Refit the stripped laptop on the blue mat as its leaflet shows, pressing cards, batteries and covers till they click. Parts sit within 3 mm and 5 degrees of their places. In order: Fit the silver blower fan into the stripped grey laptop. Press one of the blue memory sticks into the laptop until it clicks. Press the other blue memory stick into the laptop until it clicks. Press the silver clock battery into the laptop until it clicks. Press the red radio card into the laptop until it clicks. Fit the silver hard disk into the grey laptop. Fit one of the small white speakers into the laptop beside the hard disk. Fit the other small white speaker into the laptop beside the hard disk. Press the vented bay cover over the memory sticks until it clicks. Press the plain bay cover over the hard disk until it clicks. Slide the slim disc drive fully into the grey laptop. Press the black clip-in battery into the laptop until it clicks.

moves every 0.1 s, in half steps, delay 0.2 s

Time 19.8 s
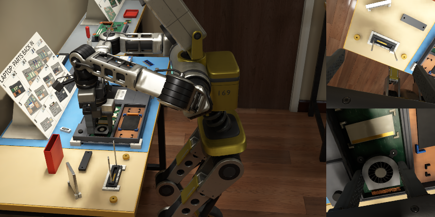C533 R431755601500600500599500489054e437697673 L437698536500600500493500600110e501655504

R500506500
hold
hold
R500502502500500500510
R500502502500500500505
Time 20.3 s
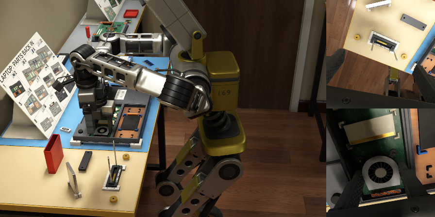C533 R431756601500600500599500489054e437698673 L438698536500600500494500600110e501654504

R500500500
hold
hold
hold
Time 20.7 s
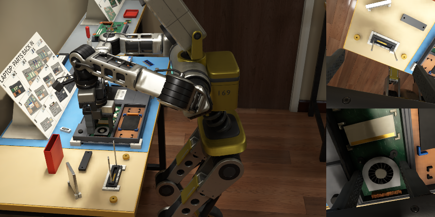C533 R432756601500600500599500489059e437698673 L437698536500600500494500600110e501655504

hold
R500480500
R501460506
R511454541
R520462578500500500483
